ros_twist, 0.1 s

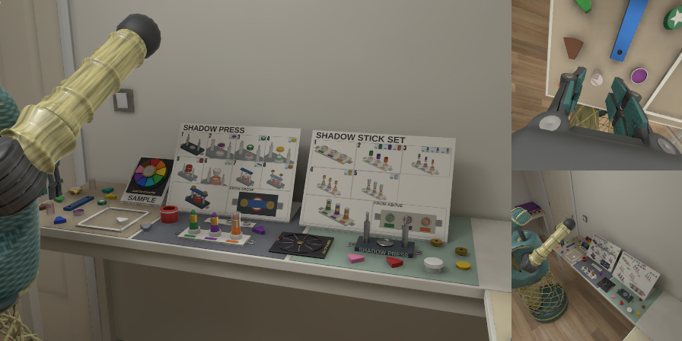R 367 321 79, -1 0 -100, 45 -89 -1, 46. Base. Camera -273 -1293 584, 67 69 -27, 71 -70 -1

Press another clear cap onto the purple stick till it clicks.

twist: {linear: {x: -0.002, y: 0.007, z: -0.006}, angular: {x: 0.00, y: 0.00, z: 0.00}}
gripper: {position: 0.046}
cmd_vel: {linear: {x: 0.000, y: 0.000}, angular: {z: 0.00}}
